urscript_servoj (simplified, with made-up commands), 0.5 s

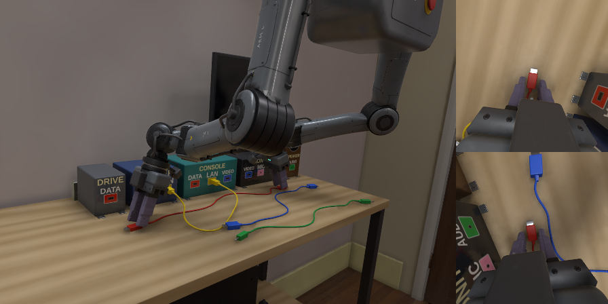R joints 6 17 -48 90 29 -99 117, 350 -173 22, -6 -34 -94, -98 18 0, 29. L joints -13 18 -12 96 49 -85 62, 322 402 23, -4 34 -94, 99 10 -1, 29. Torso joints 656. Base. Camera -369 741 347, 73 -66 -19, -66 -75 6
right: servoj([0.0980, 0.2896, -0.8450, 1.5650, 0.5113, -1.7297, 2.0412])
right: rq_move(177)
left: servoj([-0.2202, 0.3166, -0.2151, 1.6677, 0.8599, -1.4814, 1.0905])
left: rq_move(177)
set_torso([0.656])
set_base([0.000, 0.000, 0.0000])

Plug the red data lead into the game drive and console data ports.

right: servoj([0.0928, 0.2807, -0.8389, 1.5434, 0.5112, -1.7080, 2.0371])
right: rq_move(255)
left: servoj([-0.2200, 0.2919, -0.1969, 1.6443, 0.8460, -1.4512, 1.0838])
left: rq_move(255)
set_base([0.000, 0.000, -0.0001])
